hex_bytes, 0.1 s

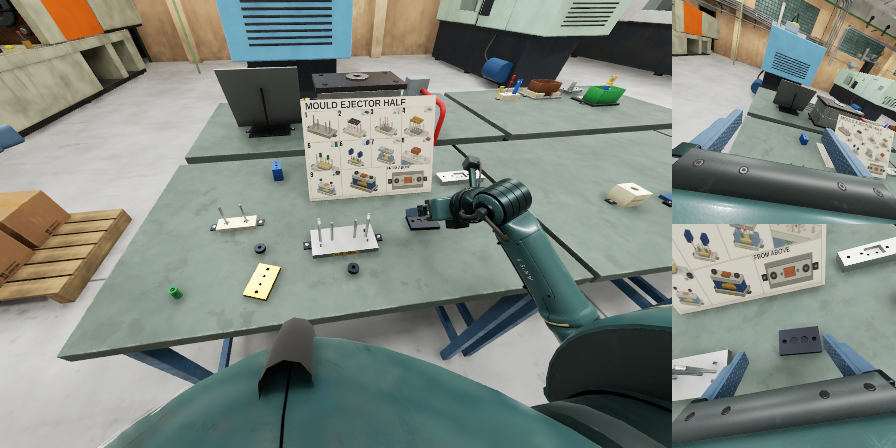R 242 383 426, -13 71 70, 98 0 18, 104. L -441 120 248, -5 7 100, 99 -11 5, 110. Base. Head -9 46. Camera 1342, 0 71 70, 100 0 0

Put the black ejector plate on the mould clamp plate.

7CD8208747BF7C383D0DF800800800800800800000800800800800800
